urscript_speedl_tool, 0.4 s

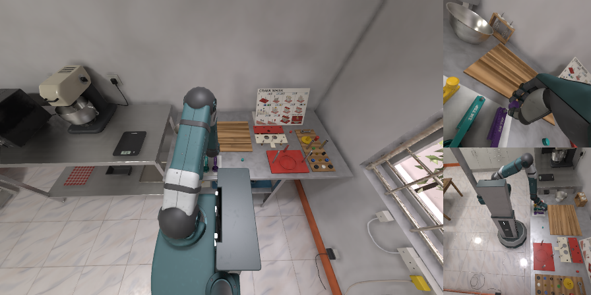R -45 836 580, 0 100 5, 20 -4 98, 7, tips 14 37 123, 25 59 125, 6 58 125. Base. Head -90 53. Camera 922, 0 80 60, 100 0 0

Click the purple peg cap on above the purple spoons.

speedl(in_tool([-0.002, 0.000, 0.024, -0.04, 0.05, 0.09]), a=5)
rq_move(255)
set_thumb([0.000, 0.000, 0.000])
set_index([0.000, 0.000, 0.000])
set_middle([0.000, 0.000, 0.000])
set_base([0.000, 0.000, 0.000])
set_head([0.00, 0.00])
